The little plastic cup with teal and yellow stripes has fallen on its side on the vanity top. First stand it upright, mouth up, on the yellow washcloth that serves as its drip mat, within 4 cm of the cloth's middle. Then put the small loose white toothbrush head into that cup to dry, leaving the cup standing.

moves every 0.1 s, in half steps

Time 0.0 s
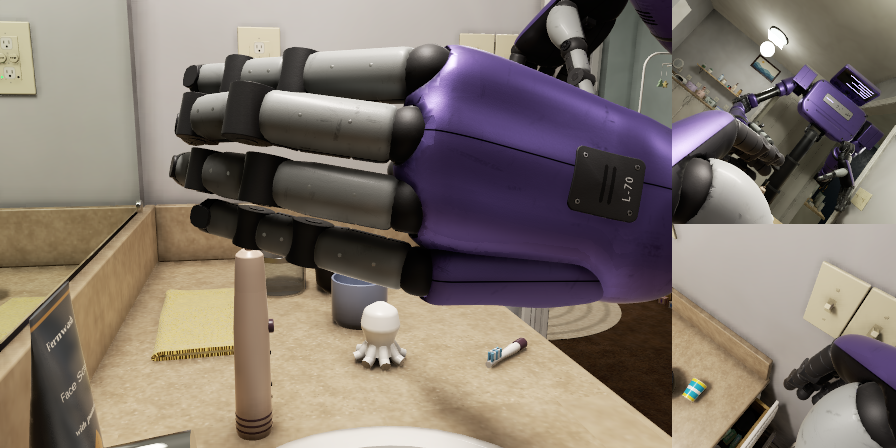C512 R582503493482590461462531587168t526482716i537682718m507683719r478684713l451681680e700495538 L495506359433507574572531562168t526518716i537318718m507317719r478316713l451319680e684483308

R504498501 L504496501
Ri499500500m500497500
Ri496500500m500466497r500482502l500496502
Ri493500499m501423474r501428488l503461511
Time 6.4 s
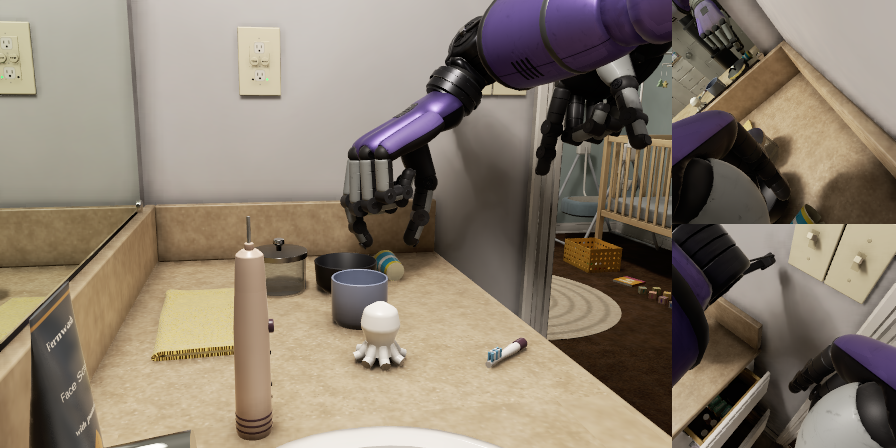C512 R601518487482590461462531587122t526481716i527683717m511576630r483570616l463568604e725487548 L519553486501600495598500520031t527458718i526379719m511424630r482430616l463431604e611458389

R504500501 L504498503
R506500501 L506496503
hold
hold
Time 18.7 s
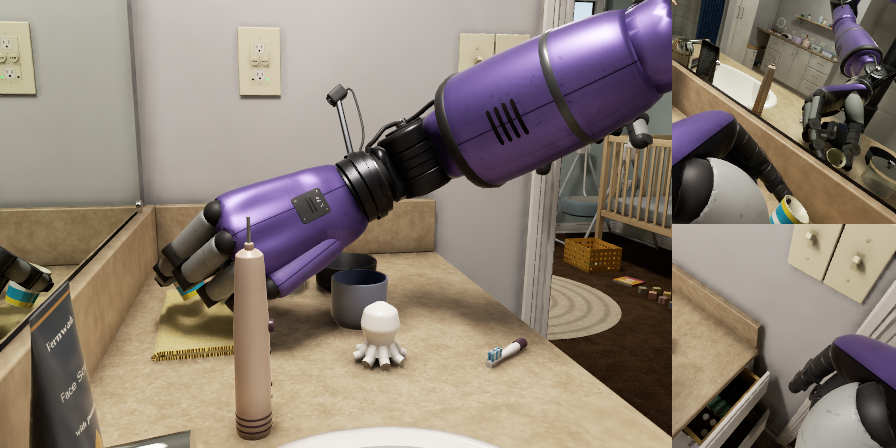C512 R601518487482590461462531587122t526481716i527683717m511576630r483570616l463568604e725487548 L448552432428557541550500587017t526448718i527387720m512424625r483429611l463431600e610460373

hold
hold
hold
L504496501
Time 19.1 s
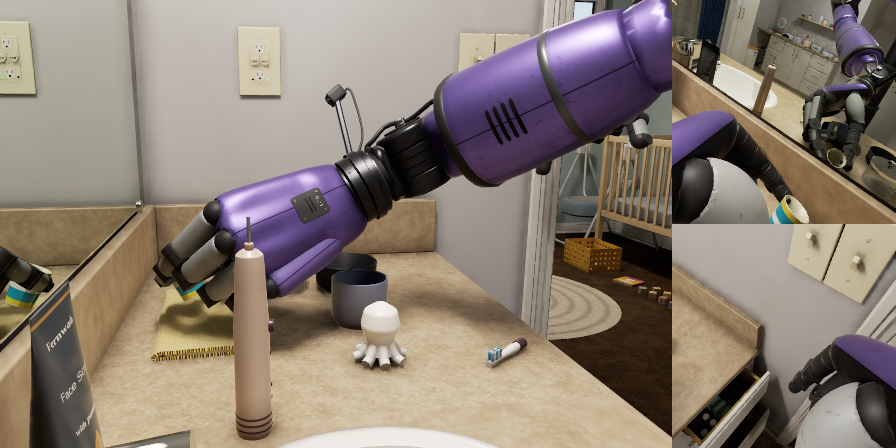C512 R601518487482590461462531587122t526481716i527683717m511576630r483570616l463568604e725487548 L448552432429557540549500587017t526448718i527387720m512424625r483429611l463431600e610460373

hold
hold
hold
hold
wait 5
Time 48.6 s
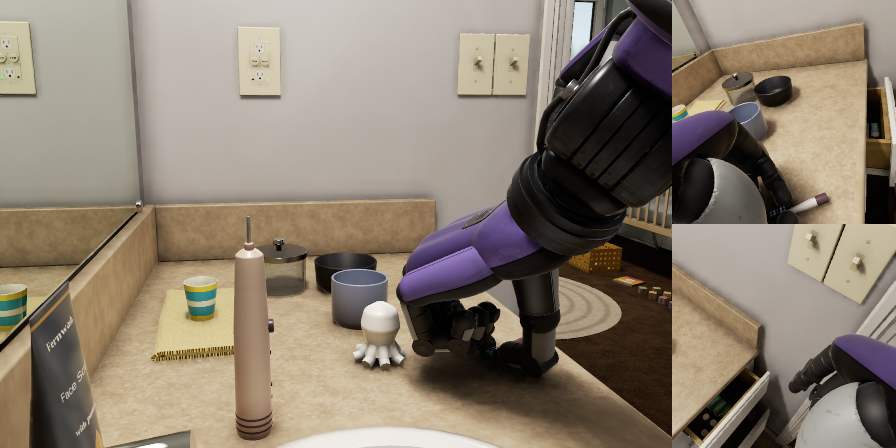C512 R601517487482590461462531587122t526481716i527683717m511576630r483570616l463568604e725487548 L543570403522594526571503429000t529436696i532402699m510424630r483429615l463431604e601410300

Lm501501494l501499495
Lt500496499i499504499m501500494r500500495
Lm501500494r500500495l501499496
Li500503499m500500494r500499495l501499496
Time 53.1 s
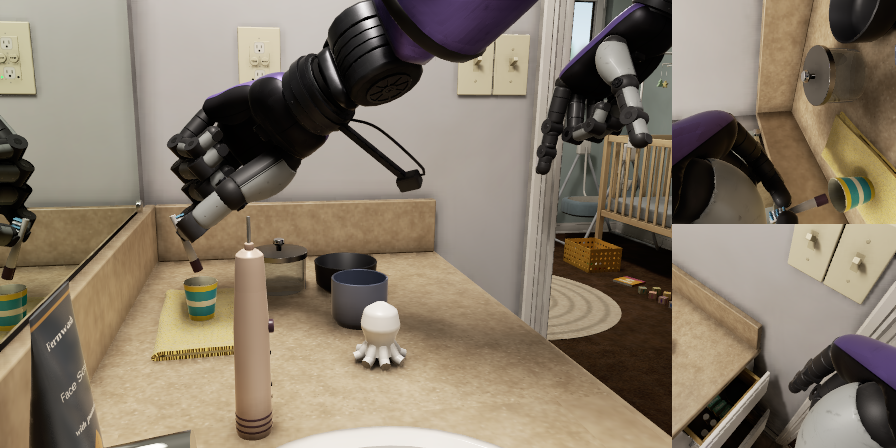C512 R601517487482590461462531587122t526481716i527683717m511576630r483570616l463568604e725487548 L447540429427565479527500404000t529436695i532402698m511422613r482426601l462428591e586420346

hold
hold
hold
hold
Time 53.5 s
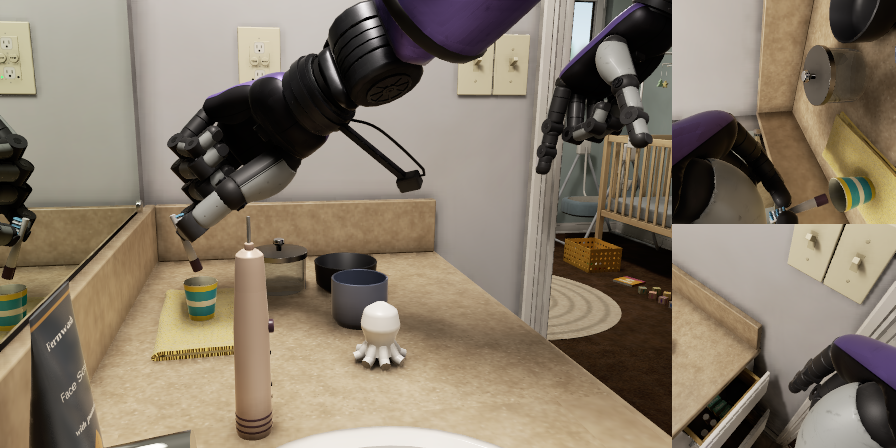C512 R601517487482590461462531587122t526481716i527683717m511576630r483570616l463568604e725487548 L447539429427565479527500404000t529436695i532402698m511422613r482426601l462428591e586421346

hold
hold
hold
hold
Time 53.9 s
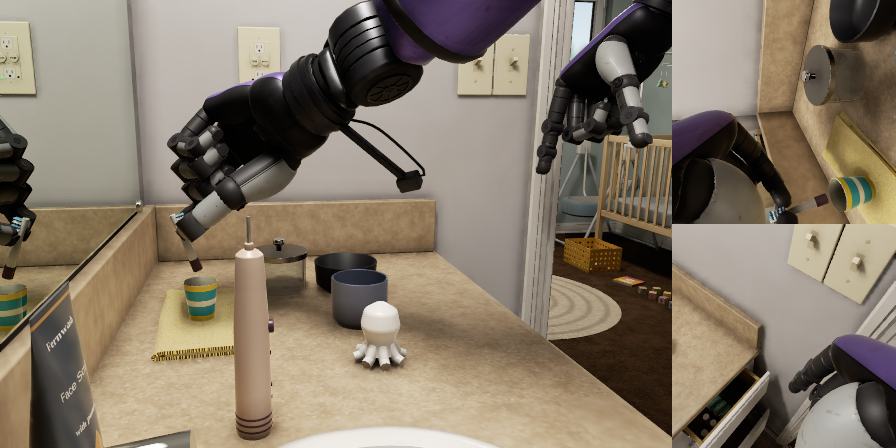C512 R601517487482590461462531587122t526481716i527683717m511576630r483570616l463568604e725487548 L447539429426565479527500404000t529436695i532402698m511422613r482426601l462428591e586421346

hold
hold
hold
hold
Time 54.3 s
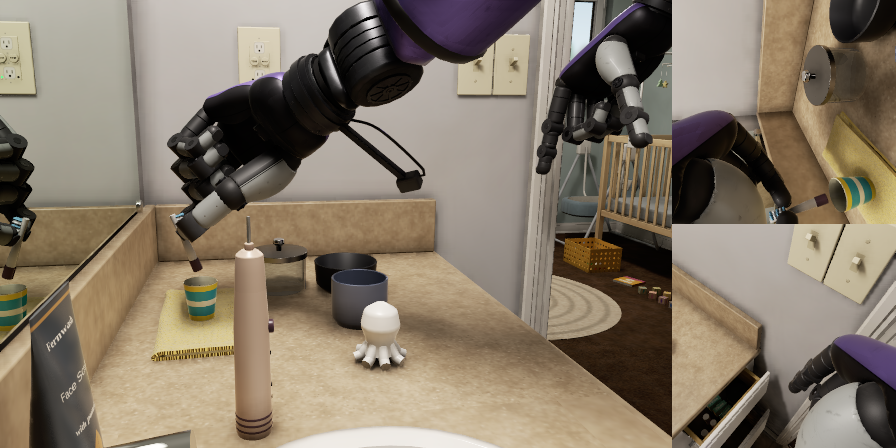C512 R601517487482590461462531587122t526481716i527683717m511576630r483570616l463568604e725487548 L447539429426565479527500404000t529436695i532402698m511422613r482426601l462428591e586421346

hold
hold
hold
hold
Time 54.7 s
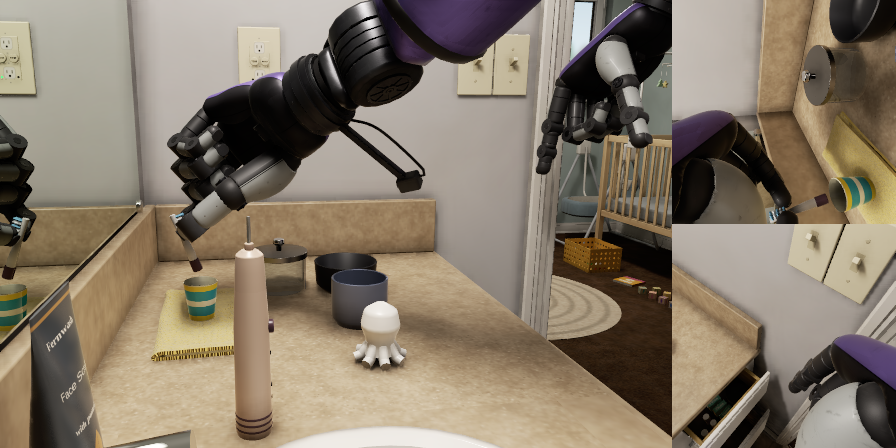C512 R601517487482590461462531587122t526481716i527683717m511576630r483570616l463568604e725487548 L447539429426565479527500404000t529436695i532402698m511422613r482426601l462428591e586421346

hold
hold
hold
hold
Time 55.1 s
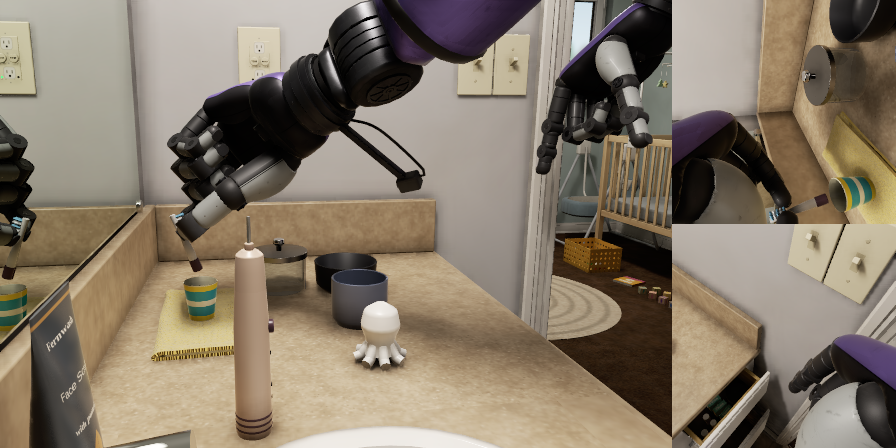C512 R601517487482590461462531587122t526481716i527683717m511576630r483570616l463568604e725487548 L447539429426565479527500404000t529436695i532402698m511422613r482426601l462428591e586421346

hold
hold
hold
hold
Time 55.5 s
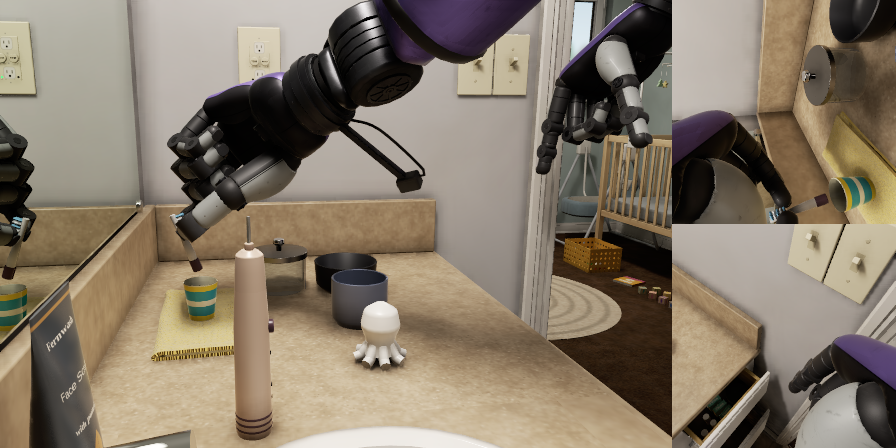C512 R601517487482590461462531587122t526481716i527683717m511576630r483570616l463568604e725487548 L447539429426565479527500404000t529436695i532402698m511422613r482426601l462428591e586421346

hold
hold
hold
hold
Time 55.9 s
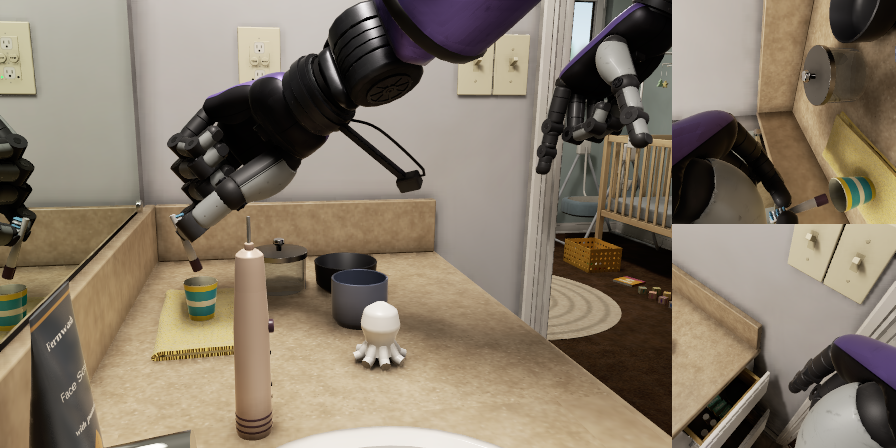C512 R601517487482590461462531587122t526481716i527683717m511576630r483570616l463568604e725487548 L447539429426565479527500404000t529436695i532402698m511422613r482426601l462428591e586421346

L506510503
L507522507
L509532506
L508532503
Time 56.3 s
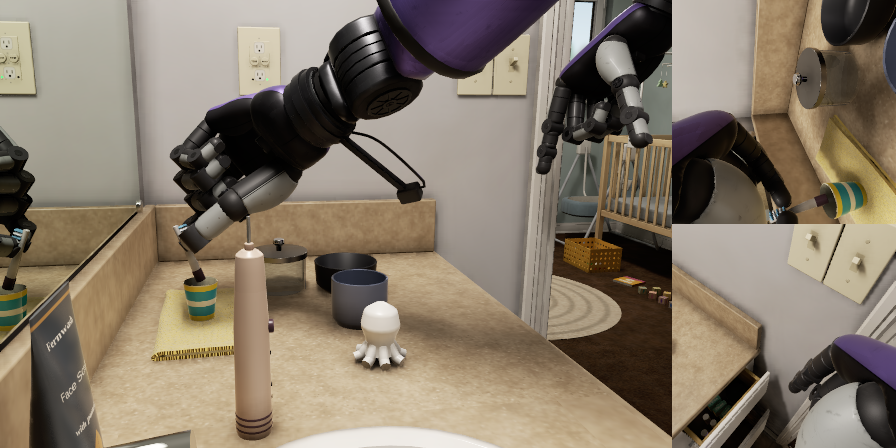C512 R601517487482590461462530587122t526481716i527683717m511576630r483570616l463568604e725487548 L447544431427565479527500404000t529436695i532402698m511422613r482426601l462428591e588425349

L508528499
L508524501502502502500
L506516503
L504510503
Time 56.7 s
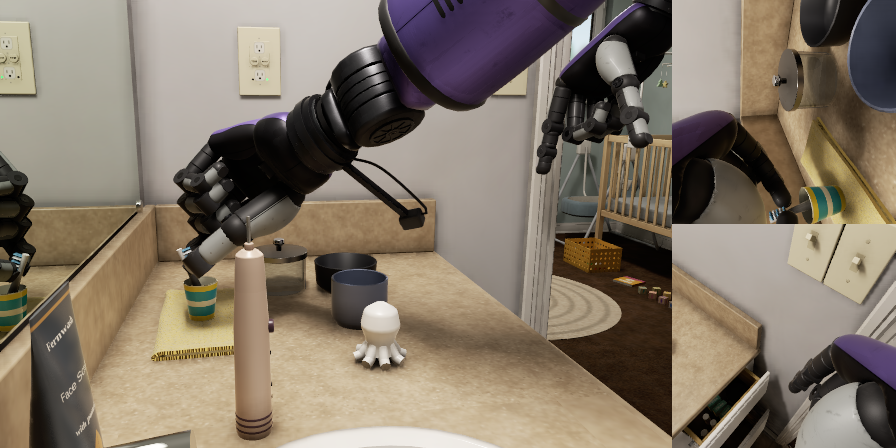C512 R601517487482590461462531587122t526481716i527683717m511576630r483570616l463568604e725487548 L448551430427565480527500404000t529436695i532402698m511422613r482426601l462428591e591432352

hold
hold
hold
hold
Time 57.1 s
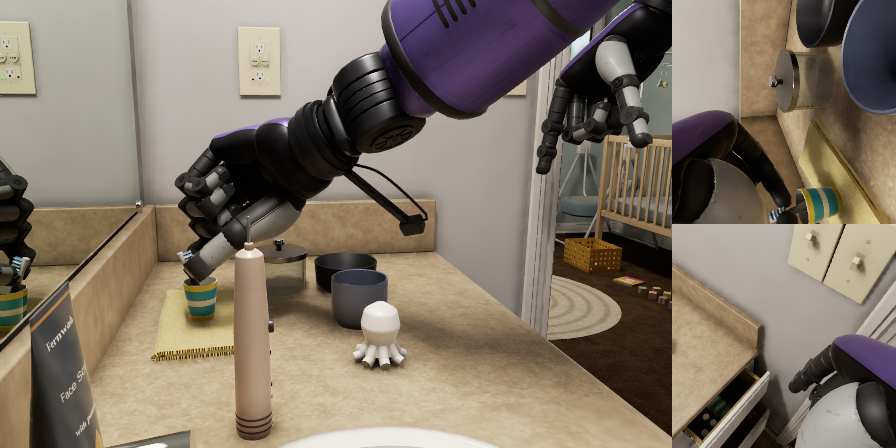C512 R601517487482590461462531587122t526481716i527683717m511576630r483570616l463568604e725487548 L448552430427565480526500404000t529436695i532402698m511422613r482426601l462428591e592434352

hold
hold
hold
hold
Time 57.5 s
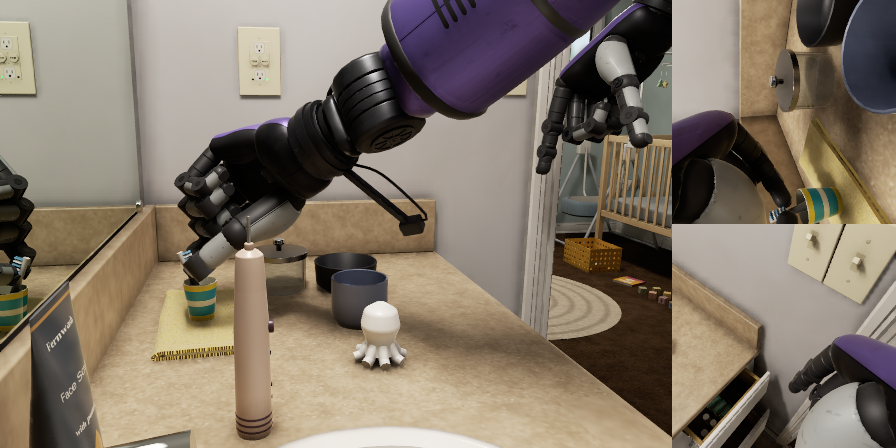C512 R601517487482590461462531587122t526481716i527683717m511576630r483570616l463568604e725487548 L448552431426565480526500404000t529436695i532402698m511422613r482426601l462428591e592434352

L502492502
hold
hold
L502492500
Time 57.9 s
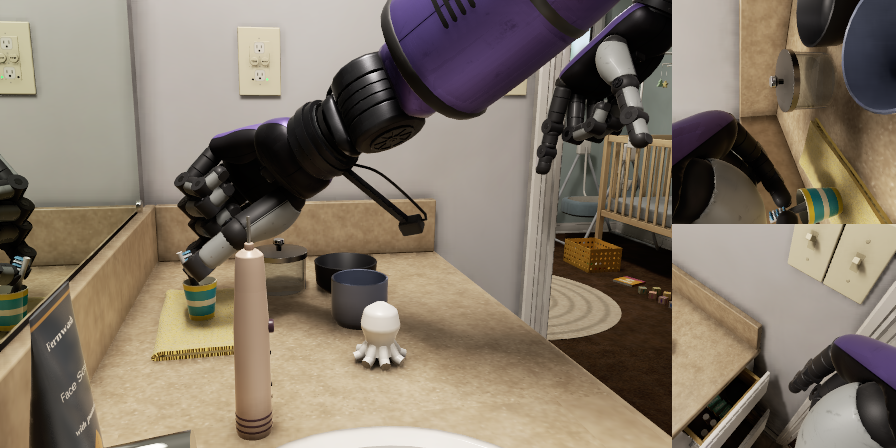C512 R601517487482590461462531587122t526481716i527683717m511576630r483570616l463568604e725487548 L448552431426565480526500404000t529436695i532402698m511422613r482426601l462428591e592434352

hold
hold
Lt500498499i500502499
Lt500499500i500501500l500499500
